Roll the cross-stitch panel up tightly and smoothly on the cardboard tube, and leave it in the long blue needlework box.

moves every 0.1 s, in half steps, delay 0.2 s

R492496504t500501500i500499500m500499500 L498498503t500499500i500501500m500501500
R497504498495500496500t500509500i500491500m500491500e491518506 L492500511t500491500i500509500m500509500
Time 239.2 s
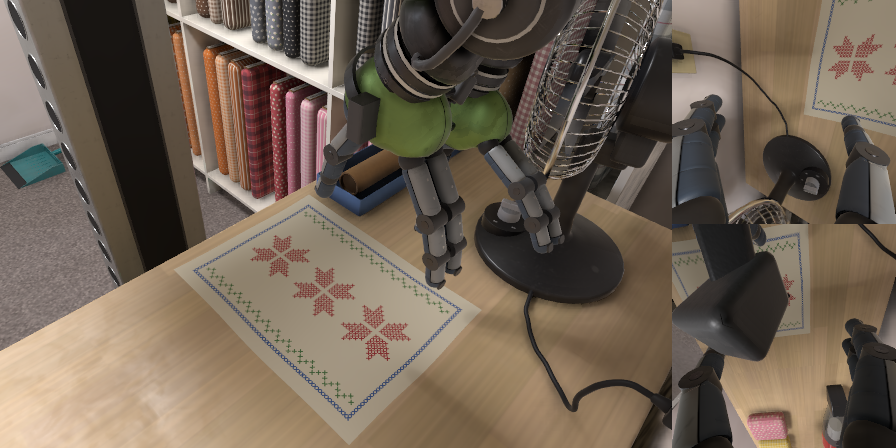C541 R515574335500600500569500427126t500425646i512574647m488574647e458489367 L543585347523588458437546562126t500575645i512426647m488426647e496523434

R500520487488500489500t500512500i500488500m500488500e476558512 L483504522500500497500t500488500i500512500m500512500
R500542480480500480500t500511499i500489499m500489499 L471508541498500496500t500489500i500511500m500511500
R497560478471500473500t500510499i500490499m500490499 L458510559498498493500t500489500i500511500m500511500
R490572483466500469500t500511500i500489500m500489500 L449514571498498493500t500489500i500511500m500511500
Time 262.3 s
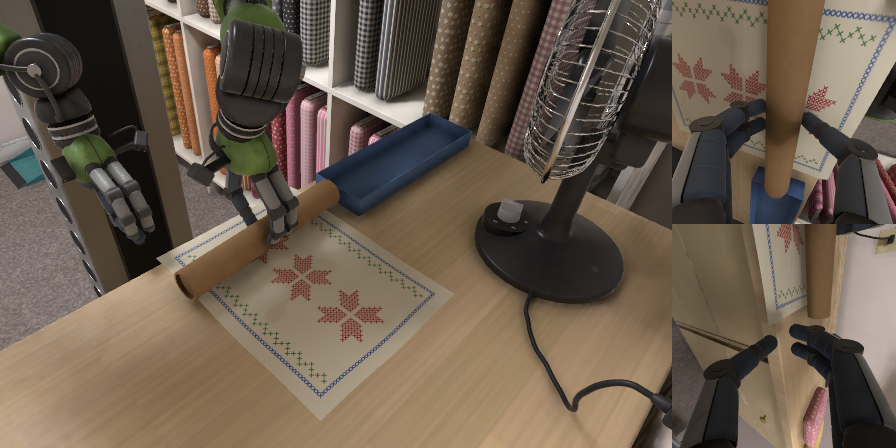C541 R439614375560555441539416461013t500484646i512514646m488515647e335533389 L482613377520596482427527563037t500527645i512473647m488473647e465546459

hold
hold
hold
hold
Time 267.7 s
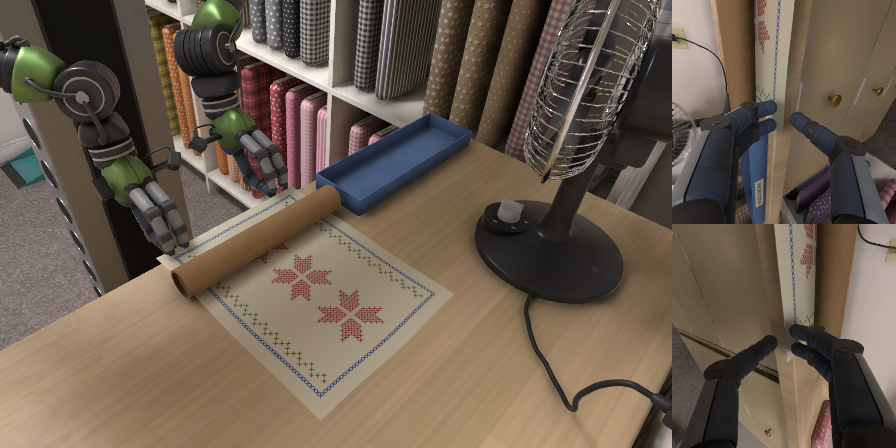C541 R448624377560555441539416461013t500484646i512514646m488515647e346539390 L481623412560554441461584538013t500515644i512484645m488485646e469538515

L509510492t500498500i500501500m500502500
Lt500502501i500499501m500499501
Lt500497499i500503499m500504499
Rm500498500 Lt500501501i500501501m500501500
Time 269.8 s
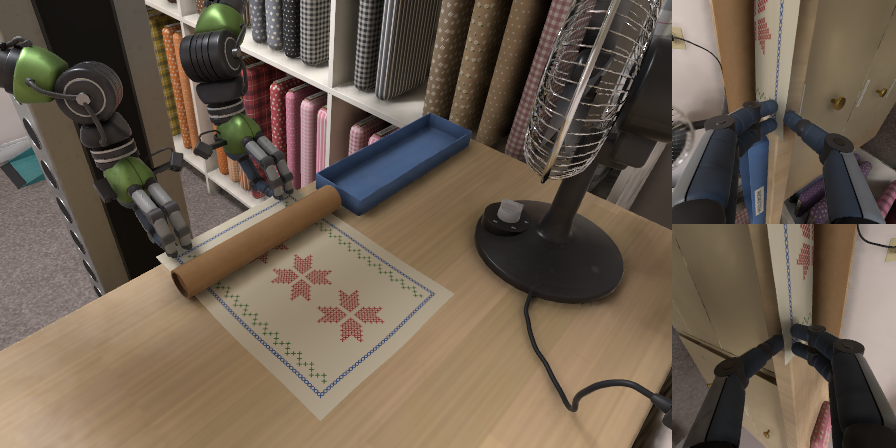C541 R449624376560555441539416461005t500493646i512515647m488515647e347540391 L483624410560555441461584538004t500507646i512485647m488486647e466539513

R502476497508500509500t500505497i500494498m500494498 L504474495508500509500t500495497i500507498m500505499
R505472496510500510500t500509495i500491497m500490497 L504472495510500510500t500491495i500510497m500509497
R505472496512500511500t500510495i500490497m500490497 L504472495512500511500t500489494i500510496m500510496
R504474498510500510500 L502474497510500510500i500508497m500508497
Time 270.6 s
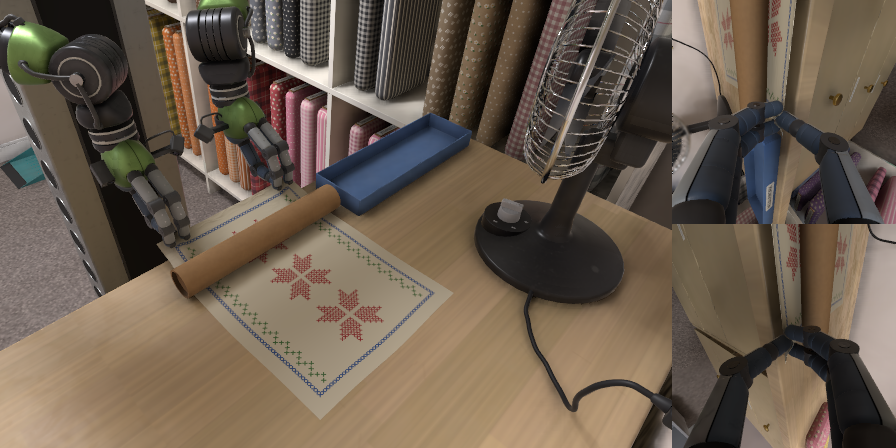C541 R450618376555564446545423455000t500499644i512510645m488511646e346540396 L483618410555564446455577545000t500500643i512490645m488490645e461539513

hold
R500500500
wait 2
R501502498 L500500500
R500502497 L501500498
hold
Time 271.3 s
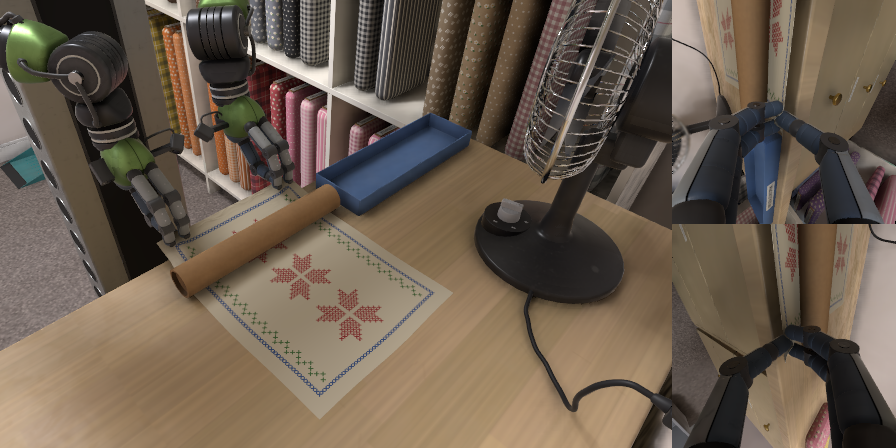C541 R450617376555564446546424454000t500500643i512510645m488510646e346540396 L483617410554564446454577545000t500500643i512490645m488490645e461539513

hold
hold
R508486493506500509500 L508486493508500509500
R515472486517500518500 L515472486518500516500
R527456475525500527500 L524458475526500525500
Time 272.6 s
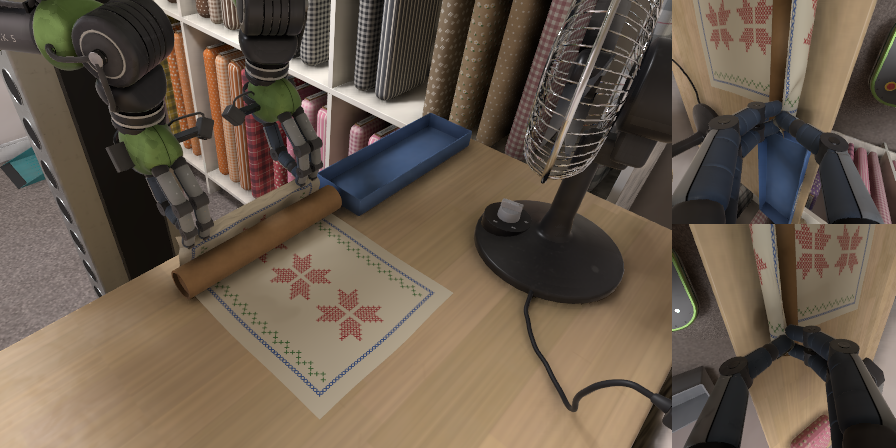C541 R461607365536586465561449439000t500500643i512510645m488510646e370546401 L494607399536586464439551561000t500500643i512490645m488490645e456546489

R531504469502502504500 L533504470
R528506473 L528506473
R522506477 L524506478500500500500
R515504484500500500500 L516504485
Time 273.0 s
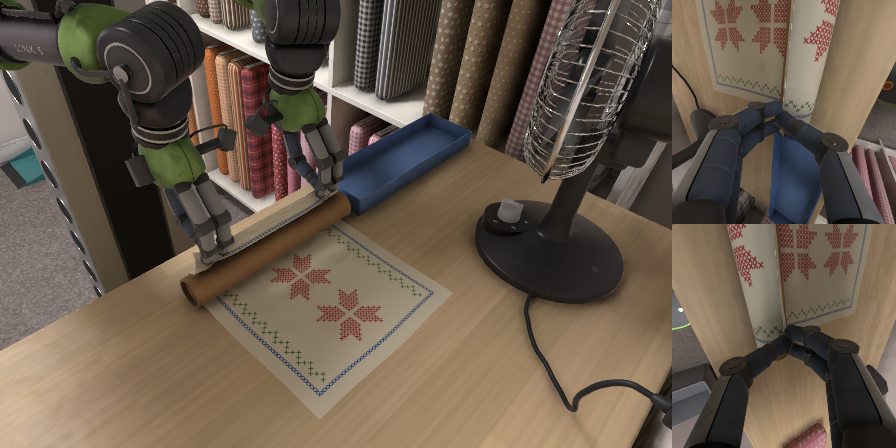C541 R468607358532589468563454437000t500500643i512510645m488510646e381547398 L501607392532589468437546562000t500500643i512490645m488490645e460547479

hold
hold
hold
hold
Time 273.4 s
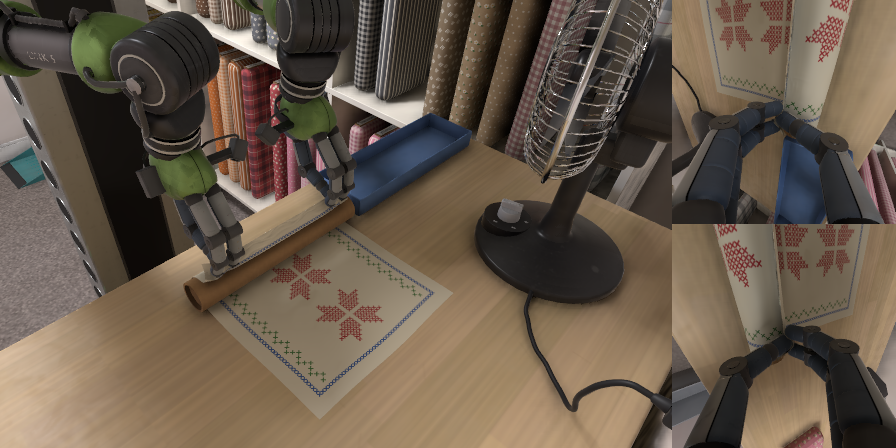C541 R471608355532589468563455437000t500500643i512510645m488510646e385547396 L504608389532589468437546562000t500500643i512490645m488490645e461547475

hold
hold
R499498502 L497500500
R498498503
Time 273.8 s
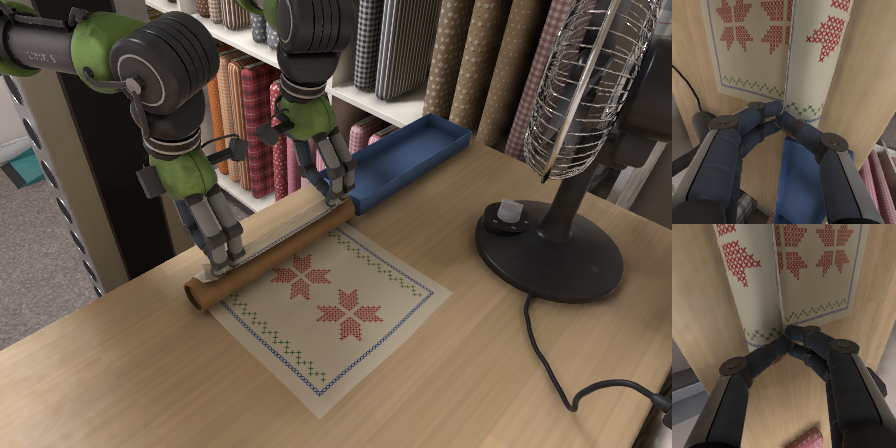C541 R471608355532589468563455437000t500500643i512510645m488510646e385547396 L504608389532589468437546562000t500500643i512490645m488490645e462547475

R498498503 L496498502
hold
L498498503
hold
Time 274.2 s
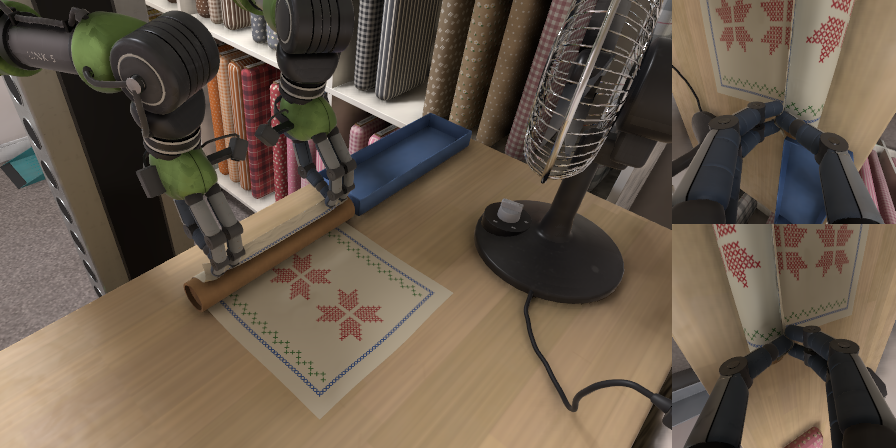C541 R471608355532589468563455437000t500500643i512510645m488510646e385547396 L504608389532589468437546562000t500500643i512490645m488490645e462547475

hold
R500496500498500499500t500508496 L501496498
R502494497t500500499i500499499m500498499 L502494497498500499500t500501499i500501499m500501499
R504492495497500498500t500484502i500509501m500508501 L504492495t500516502i500491501m500491501
R504490495t500479502i500516501m500516501 L505490496497500498500t500527502i500483501m500484501
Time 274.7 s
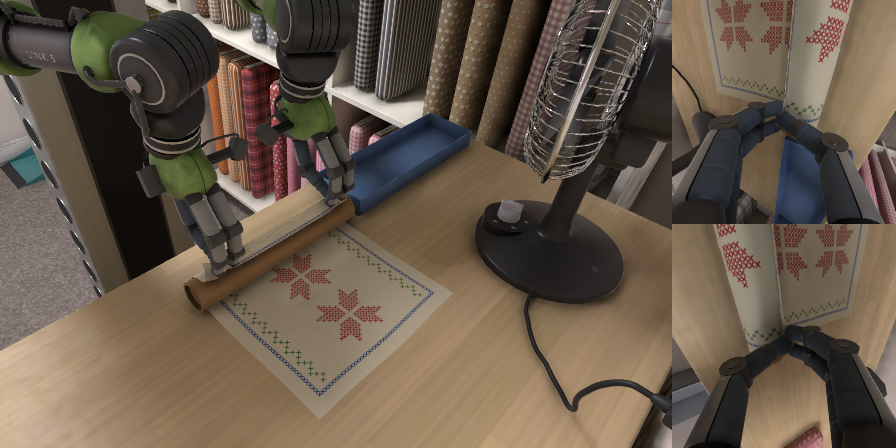C541 R471608355532589468563455437000t500500643i512510645m488510646e385547396 L504608389532589468437546562000t500500643i512490645m488490645e461547475

R505490496498500496500t500476502i500516501m500516501 L505490496t500525502i500484501m500484501
R505490496498500496500 L505490496498500496500
R505490496 L504490495498500496500t500506500
R504490495497500498500 L504490495498500496500
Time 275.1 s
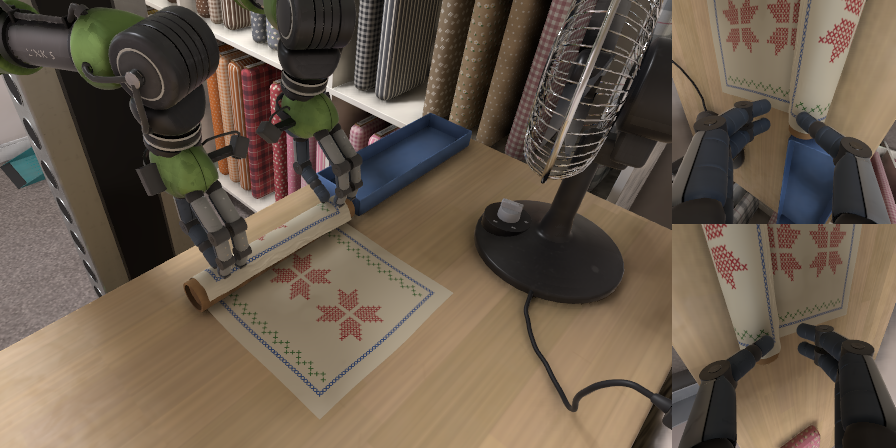C541 R472606354533588467563453438030t500477646i512524646m488524647e385547396 L505606388533588467437547562032t500525645i512476646m488476646e462547474

R504490495497500498500 L504490495497500498500
R504490495497500498500 L504490495497500498500
hold
hold
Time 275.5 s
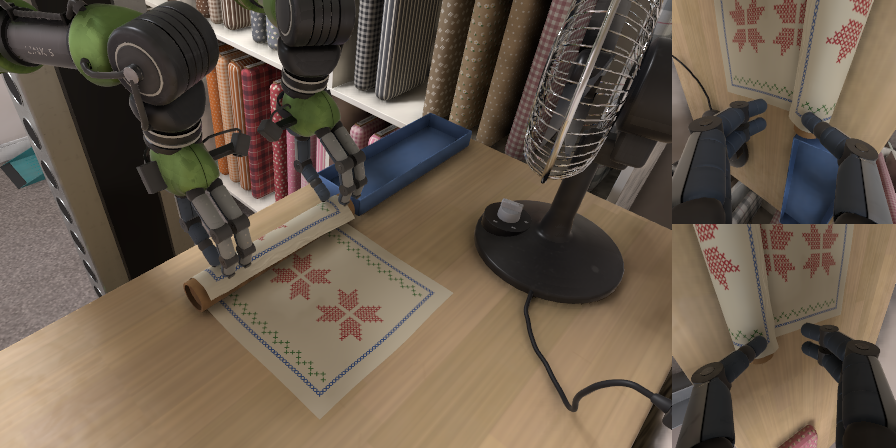C541 R473605353535587466562451438037t500472646i512527646m488527647e385547396 L506605387535587466438549561038t500528645i512473646m488473646e462547474

R500498500498500499500
hold
hold
hold
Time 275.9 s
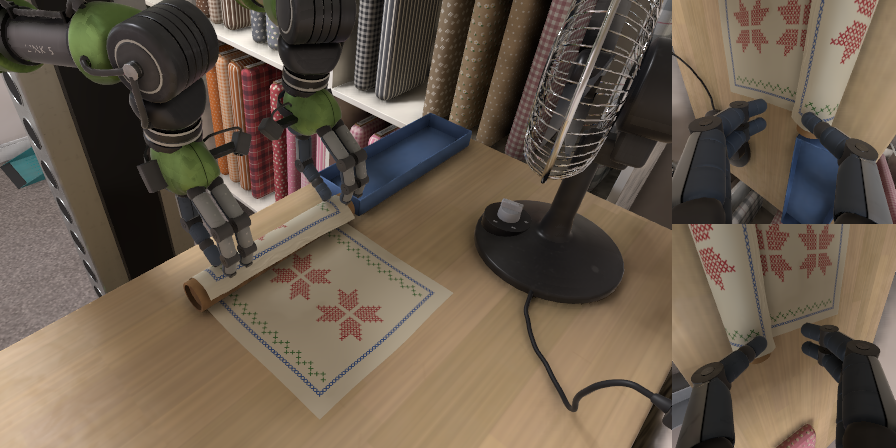C541 R473604353535587465562450439037t500472646i512527646m488527647e385547396 L506604387535587465438550561038t500528645i512473646m488473646e462547474

R486496515t500492500i500508500m500508500 L486498515498500499500t500508500i500492500m500492500
R472498527498500499500 L472498527
R462506537497500498500t500493500 L463506535497500498500
R459518537 L463518535495500496500
R471532528498500496500 L472534527
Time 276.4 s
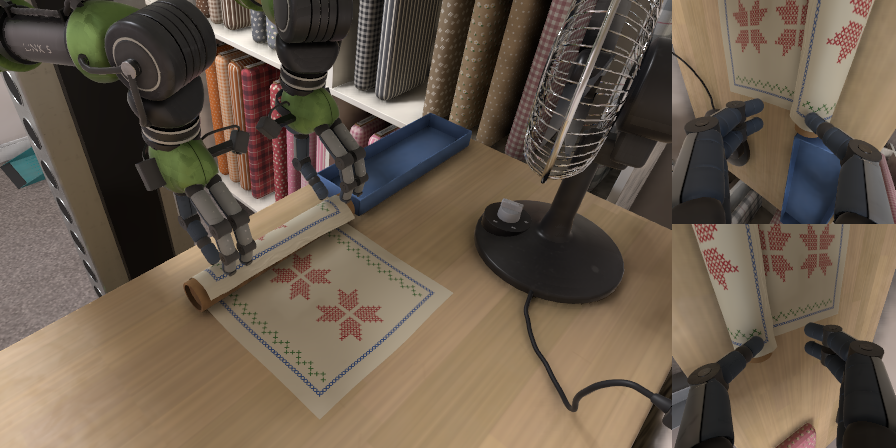C541 R472604354535587465561450439048t500467646i512532646m488532647e383547397 L505604388536587465438550561049t500534645i512468646m488468646e461547476

R482542517498500496500 L484544515
R495548506 L495546504498502499500
R501544498 L501544498
R505536494 L506536495
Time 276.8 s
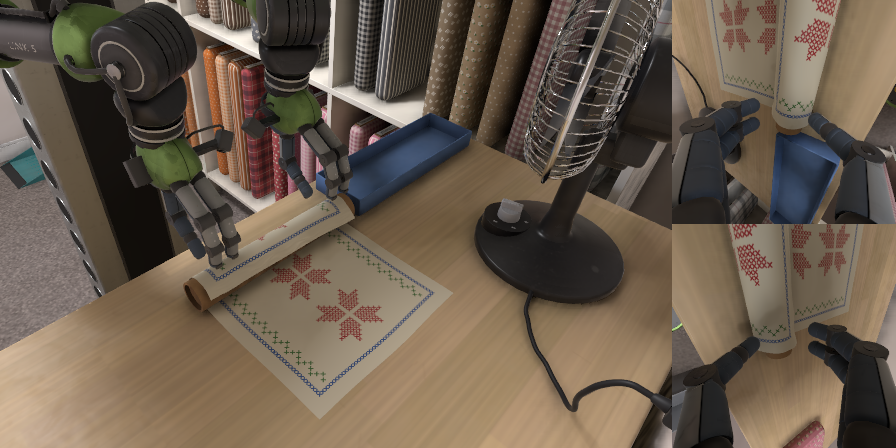C541 R467607358537586463561448440053t500464646i512534646m488535647e377547399 L501607392537585463439552560054t500536645i512466646m488465646e458547482

R506526492 L508526493498500499500
R505516494 L506514495
hold
R500502500
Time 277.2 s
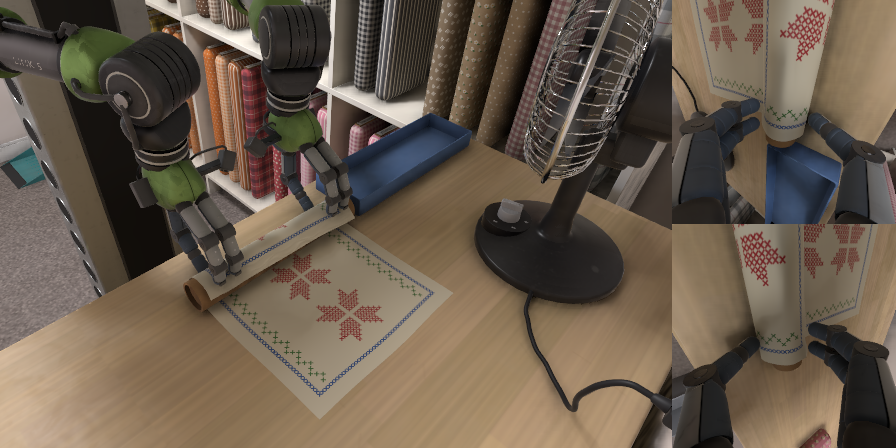C541 R468614358537585463560447440053t500464646i512534646m488535647e378547399 L501614392537585463440552560054t500536645i512466646m488465646e459547481

hold
hold
R500502500t500505500i500495500m500495500 L500502500t500492500i500505500m500505500
R501504498 L501504498t500490500
Rt500505500m500495500 Lt500495500i500505500
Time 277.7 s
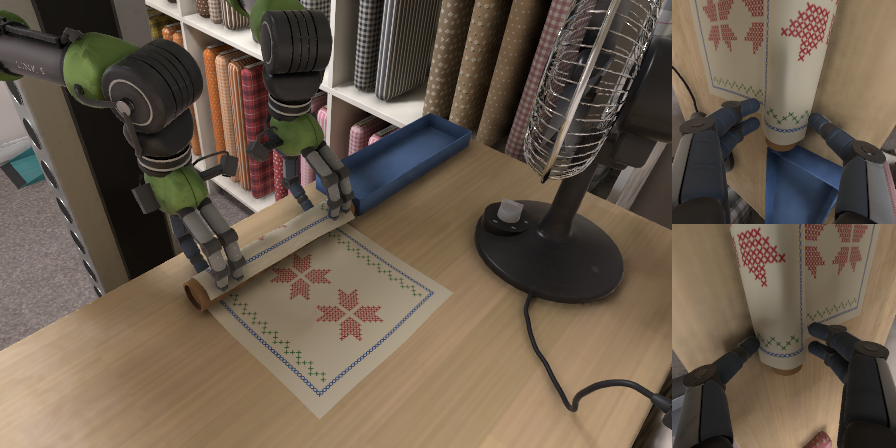C541 R468616357537585463560447440053t500464646i512534646m488535647e378547399 L502615391537585462440553560054t500536645i512466646m488465646e459547481

R500502500t500505500i500495500m500495500 L500502500t500496500i500505500m500505500
Rt500505500m500495500 Li500505500
R498498503i500496500 L498500503502500501500m500505500
R495492506504500505500t500504499i500498500m500497499 L494494505506500505500i500502500m500502500
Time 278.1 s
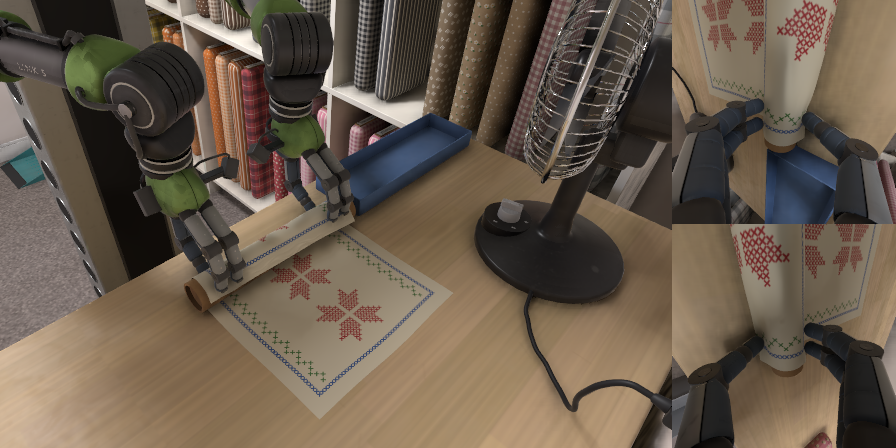C541 R469616357537585463560447440043t500470646i512530646m488530647e379547399 L502616391537585462440553560041t500529645i512471646m488470646e459547481

R489486512512500511500t500508498i500495499m500494499 L489488512512500511500t500493498i500505499m500505499
R481486518518500519500t500511497i500492498m500492498 L480486520518500519500t500490497i500508498m500507498
R475488526525500524500 L472488527525500524500m500507498
R469492531525500527500 L469494531526500525500t500495499i500505499m500504499
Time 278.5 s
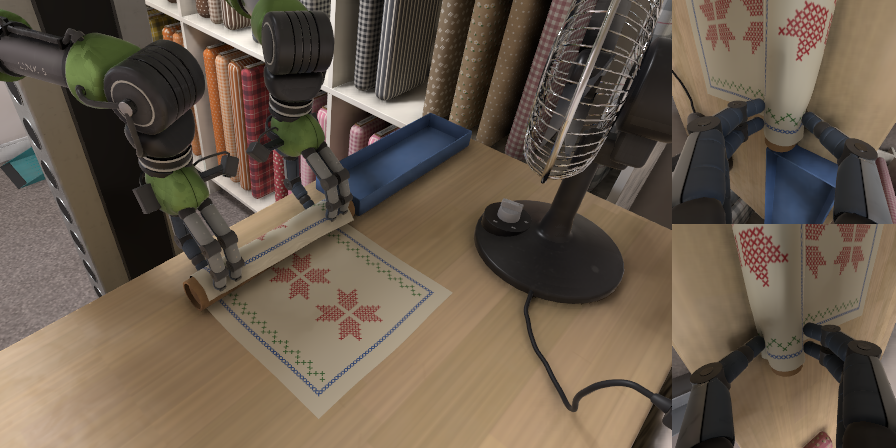C541 R468616358536586465561450439041t500471646i512529647m488529647e379547399 L501615392536586464439550561040t500528646i512471647m488471647e459547480

R467498533523500525500t500507498i500494499 L469500531526500525500m500503500
R472506527520500520500t500503500i500496500m500496500 L473506529520500520500
R479512522 L479512522t500498500
Rt500504499m500495499 L486514515507500508500i500504500m500504500
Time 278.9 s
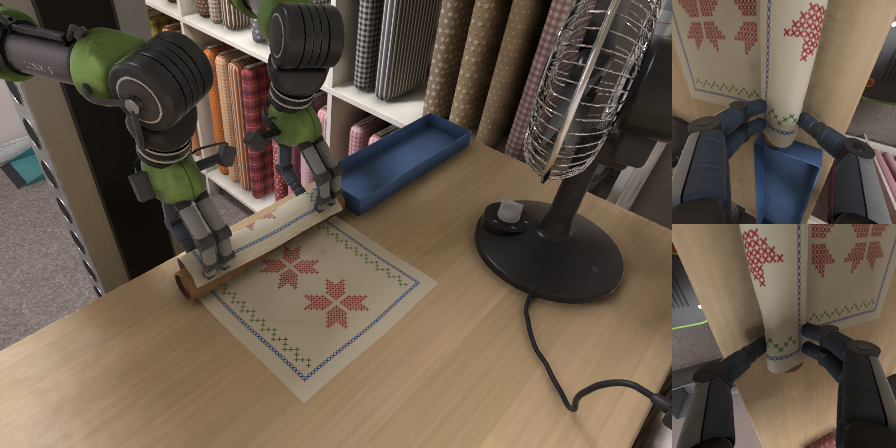C541 R464614362524594476567466434033t500476644i512527646m488527646e383547397 L497614396524594476433534566033t500523644i512473646m488473646e461547476

Rt500505499i500494500m500493499
Ri500493499 Lt500497500
Rt500502499i500493499m500493499 L495512506503500502500t500496499i500507499m500506499
Lt500497499i500506499
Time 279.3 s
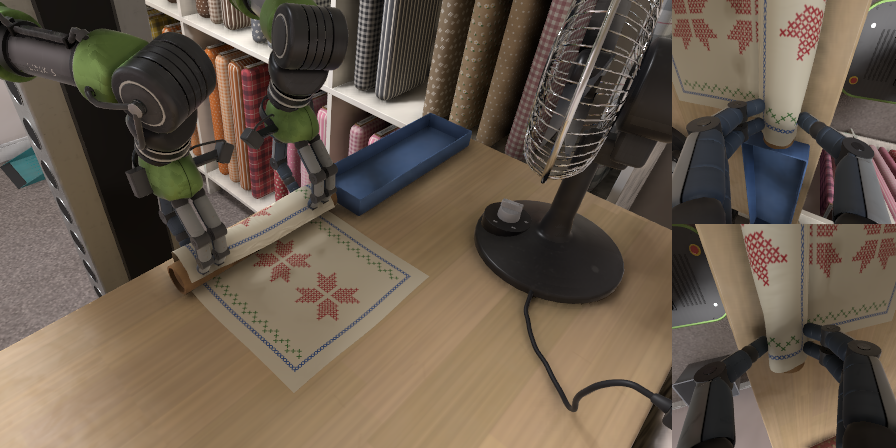C541 R462614364520596481568472432034t500477644i512529647m488529646e384547397 L495614398519596480432528568035t500523645i512471646m488471646e461547476

Lm500506500
Rt500502500i500494499 Lm500506500
Rt500498501i500498500m500497500 L496510505t500502500i500503500m500502500
Rt500489501i500505500m500505500 Lt500511501i500496500m500496500
Rt500484501i500510500m500510500 Lt500516501i500491500m500491500
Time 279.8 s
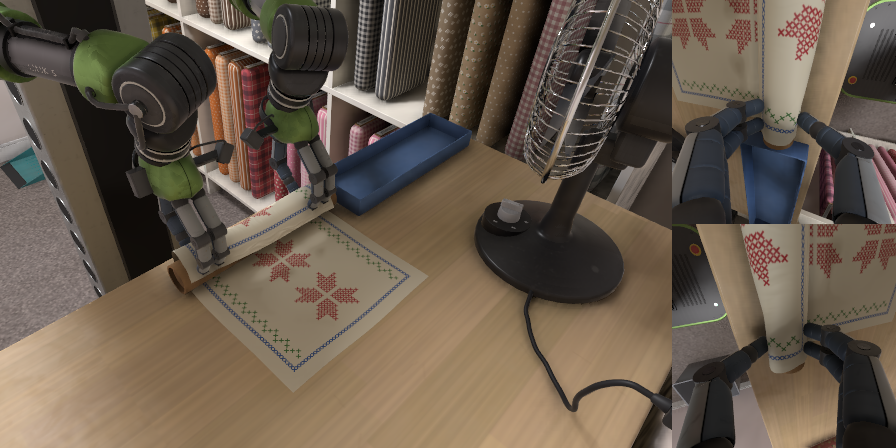C541 R462615364520596481568473432034t500477644i512529647m488528646e384547397 L495615398519596480432527568035t500523644i512471646m488471646e461547476

R496506502502500501500t500486501i500510500m500510500 Lt500515501i500490501m500490501
Rt500492500 Lt500509500i500493500m500494500
Ri500503500m500503500 Lt500503500i500497500
hold
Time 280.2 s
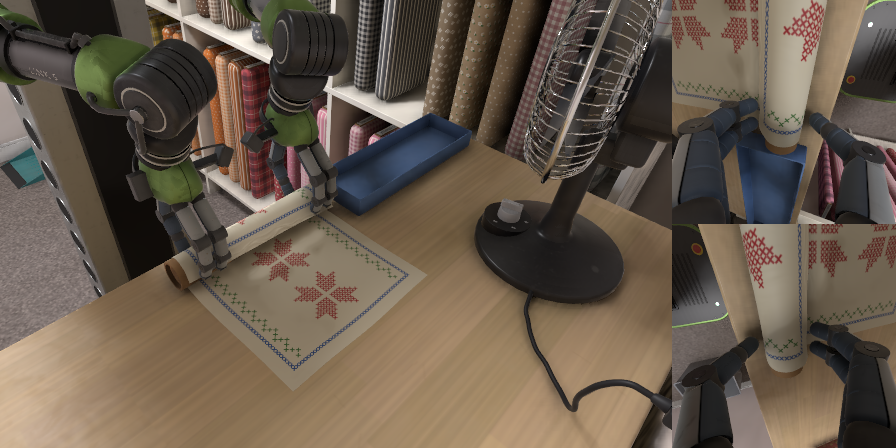C541 R461616365519597482568474432059t500461646i512538647m488537647e384547397 L494616399518597481432526568059t500539646i512462647m488462647e461547475

hold
hold
R499496502498500499500 L499498502498500499500
R498482503490500493500 L498484503492500491500
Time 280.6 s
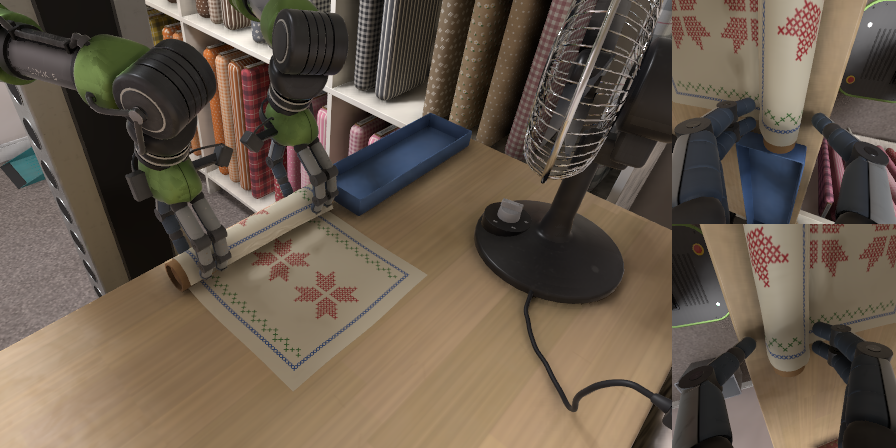C541 R461616365519597482568474432062t500460645i512539647m488539647e384547397 L494616399518597481432526568062t500540645i512461647m488461646e461547475

R494466505482500484500 L494466505483500482500
R492450507474500475500 L491448508475500473500
R490440510469500469500 L490440510469500469500
R491442508467500465500 L491442508465500466500
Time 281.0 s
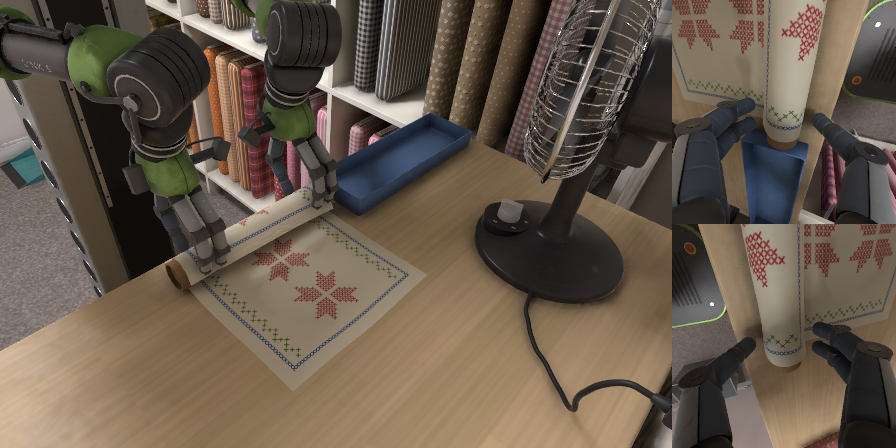C541 R461613365523595477567467433062t500460645i512539647m488539647e381547398 L494613399523594477433533567062t500540645i512461647m488461646e460547478

R494450505465500463500 L495450506464500465500
R499464502465500463500 L499464502464500465500
R502476497463500462500 L502476497463500462500
R505482496463500462500 L504482495463500462500
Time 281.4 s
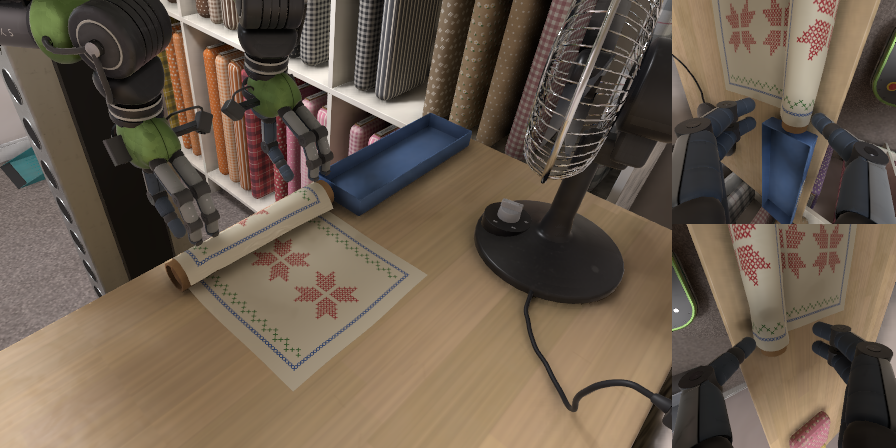C541 R460605366537585463560447440062t500460645i512539647m488539647e368546402 L493605400538585463440553560062t500540645i512461647m488461646e456546491

R504486495463500462500 L504486495463500462500
R505486496465498463500 L504486495464500465500
R504488495464498465500 L505488496464500465500
R504490495467498467500 L505490496467502467500
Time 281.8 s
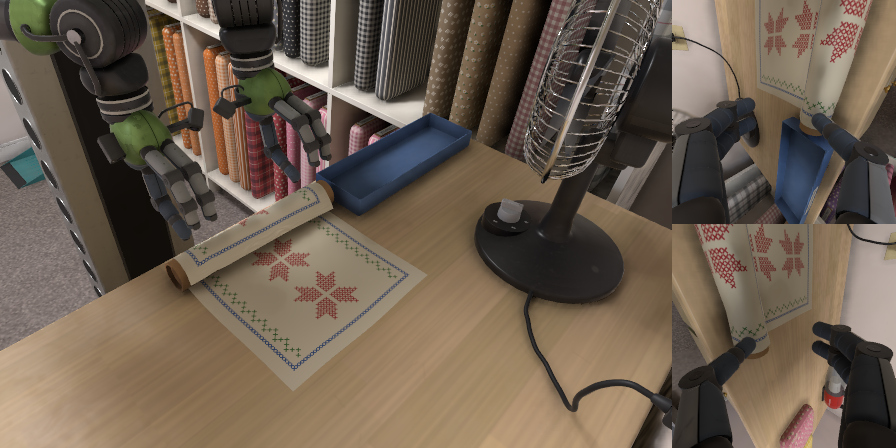C541 R461601365552567447547426453062t500460645i512539647m488539647e356543402 L495601398553567448453574547062t500540645i512461647m488461646e455543503

R505492496470500470500 L502492497470502470500
R504494498481500478500 L501494498480502480500
hold
hold
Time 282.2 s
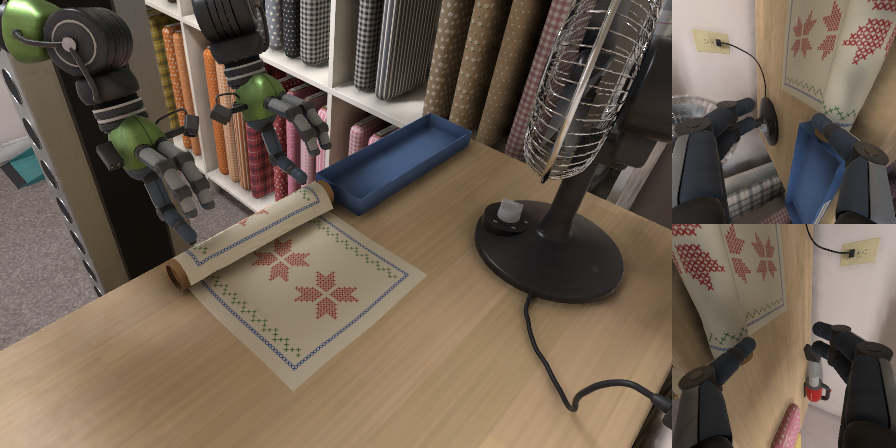C541 R462599363564543436531410470062t500460645i512539647m488539647e349540400 L496599397564543437470590531062t500540645i512461647m488461646e458540511

R500500500498500499500 L500500500498500499500
hold
R499500502
hold
hold
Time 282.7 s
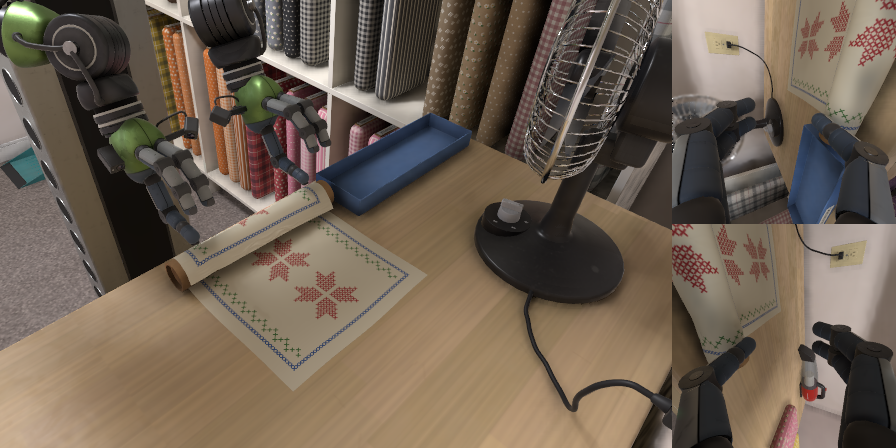C541 R462599363565539435528408472062t500460645i512539647m488539647e347540399 L496598397565539435472592528062t500540645i512461647m488461646e459540512

hold
R504504495 L504504495
R507510490 L509510492
R507516490 L509518492
R506520495 L505522494
R506518495 L505518494
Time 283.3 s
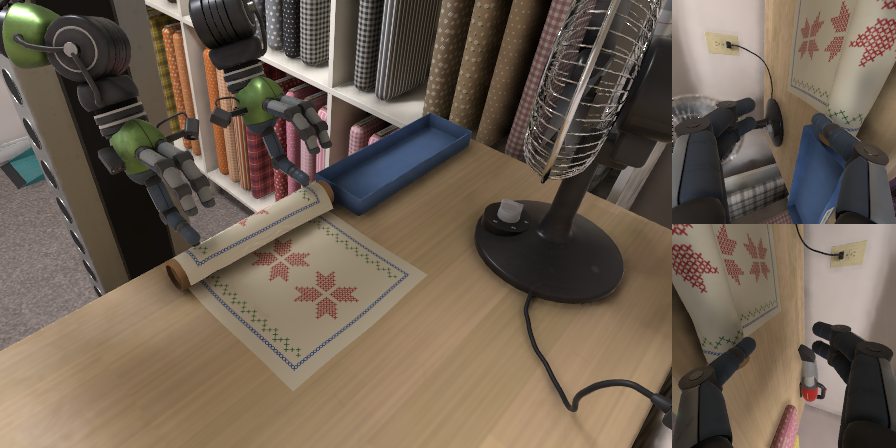C541 R463599363565539435528408472062t500460645i512539647m488539647e348540399 L496599397565539435472592528062t500540645i512461647m488461646e458540511

R511512488 L511512488
R526506472 L528504473
R543504457 L544502458
R559502442 L559502442t500502500
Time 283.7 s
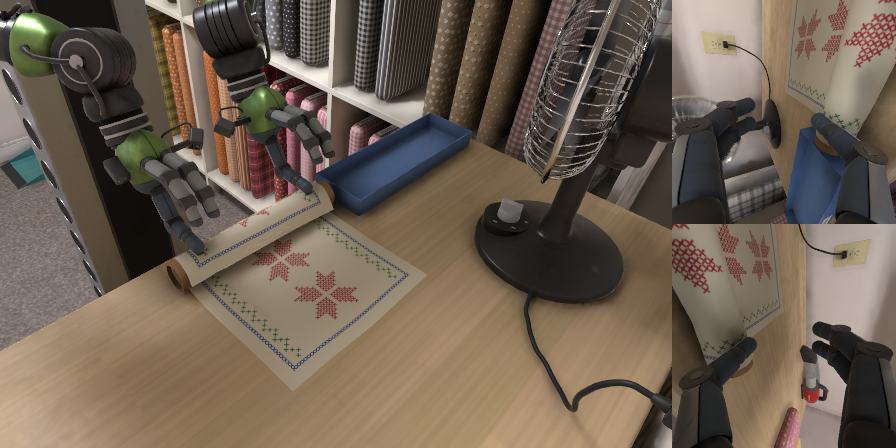C541 R464602361565539435528408472061t500461645i512539647m488539647e350541400 L498602395565539435472592528061t500539645i512461647m488461646e458541509

R568500433t500497501 L568500433t500503500
R566502432 L568500433
R559502439t500496501 L559500442t500504500
R543502457t500496500 L544500458
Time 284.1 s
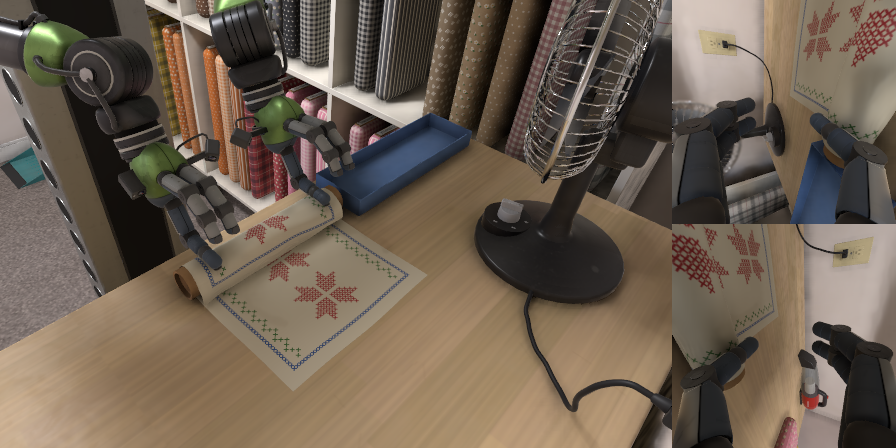C541 R470602355565539435527408472059t500463645i512539647m488539647e359544402 L504602389565539435472592527060t500538645i512461647m488461646e455544501

R526500472 L527498475
R512500487 L512488487t500503500
L501478498
L484474515
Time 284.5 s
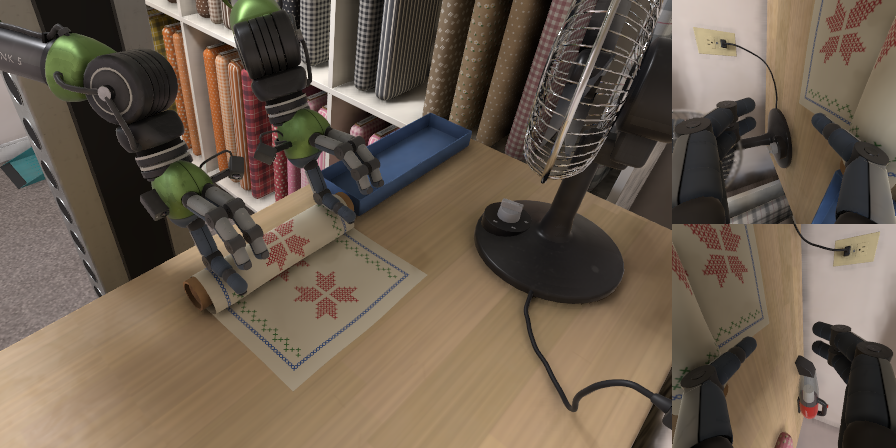C541 R480602346565540435528408472062t500460646i512539647m488539647e368546402 L513602380565540435472592528062t500540645i512461647m488461646e456546491

L465480533t500499500
L452490547t500498500
L450500550
L463504539
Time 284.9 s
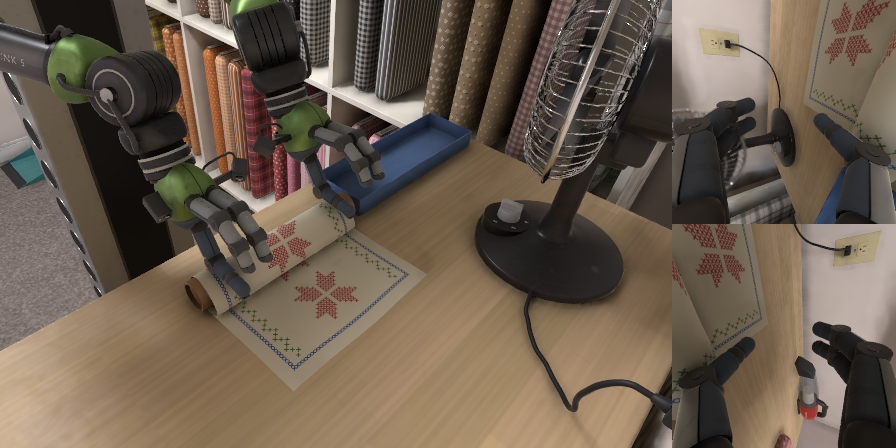C541 R481602345565540435528408471063t500459646i512539647m488539647e369546401 L512599381565539435472592528064t500542645i512461647m488461646e456545493

Rt500500499
hold
hold
hold
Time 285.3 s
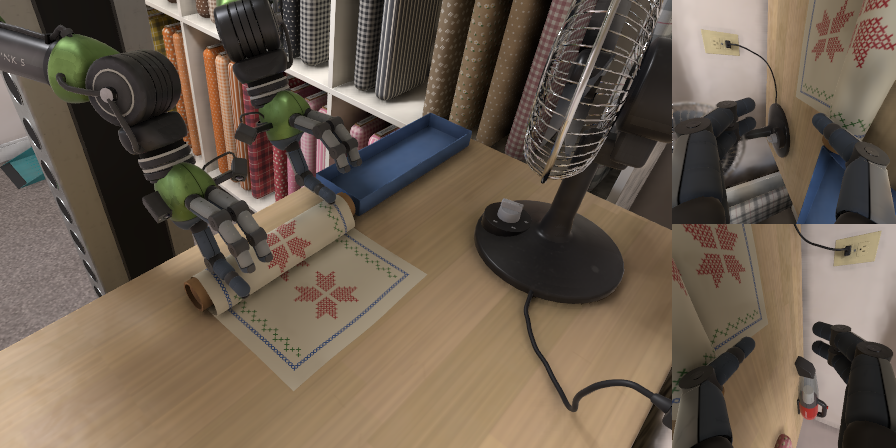C541 R481602345565540435528408472063t500459646i512539647m488539647e369546401 L506599387565539435472592528063t500541645i512461647m488461646e455544501

hold
hold
L499508502
R500500503 L499516502
R503494500t500500501 L503518500
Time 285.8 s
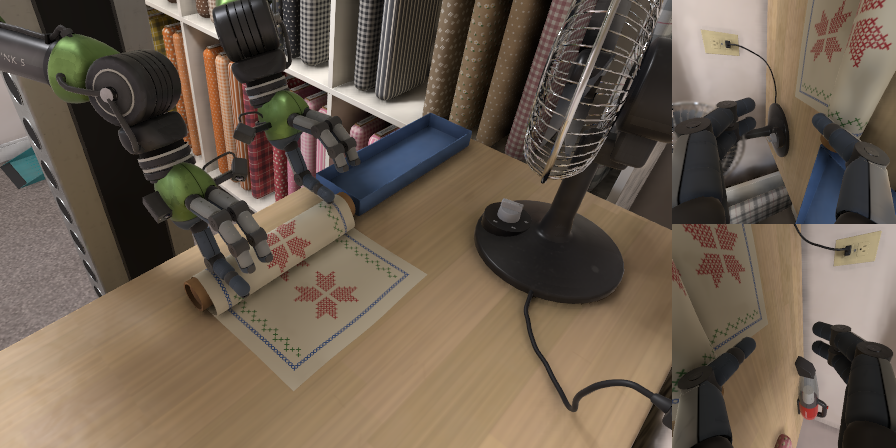C541 R481602345565540435528408471062t500459645i512539647m488539647e369546401 L506599388565539435472592528063t500541645i512461647m488461646e455543501

R504486498 L509512492
R500478500 L527506475
R495474504 L544502455
R492480507 L560500440
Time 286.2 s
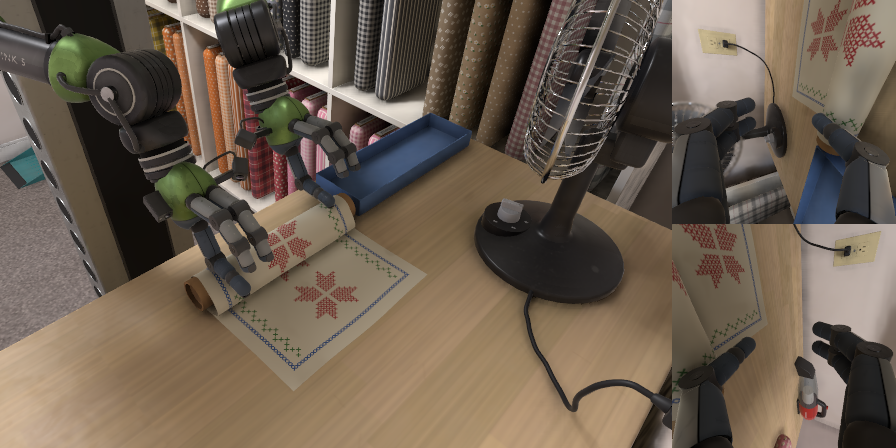C541 R481602345565540435528408472063t500459645i512539647m488539647e369546401 L506601388565539435472592528062t500540645i512461647m488461646e455544500

L567500431
L565500434
R499500502 L559500442
R499506502 L544500458t500502500
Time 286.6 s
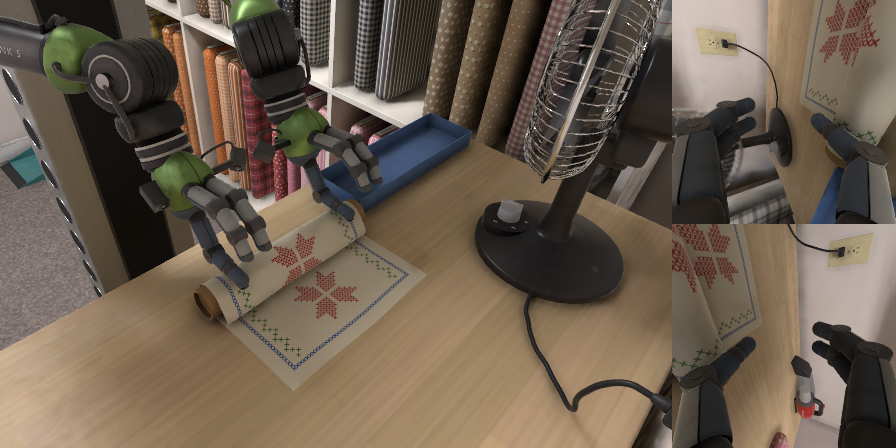C541 R480598345565539435528408472062t500459646i512539647m488539647e368546402 L514602379565539435472592528061t500539645i512461647m488461646e456546491

R499510502 L528500473
R499516502
R499518502 L505498496
R501516498 L502490497t500502501
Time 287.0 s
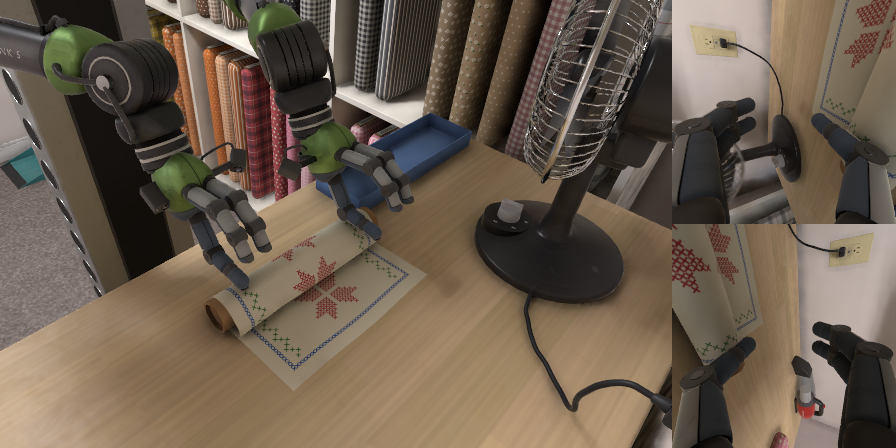C541 R481599345565539435528408472062t500459646i512539647m488539647e368546402 L522602371565539435472592528062t500540645i512461647m488461646e459547481

R510510490 L504484498
R528504473 L501478498t500500501
R544502455 L498476503t500499499
R559500442 L495482504
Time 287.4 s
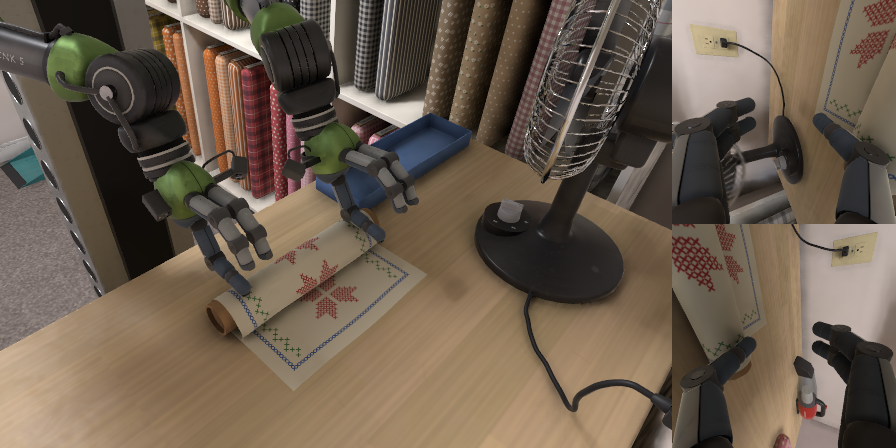C541 R481601345565539435528408472061t500460646i512539647m488539647e369546401 L523601370565539435472592528064t500542646i512461647m488461646e459547480

R568500433t500498499 Lt500499499
R567500435
R557500441 L499498502
R543500457t500497500 L499504502
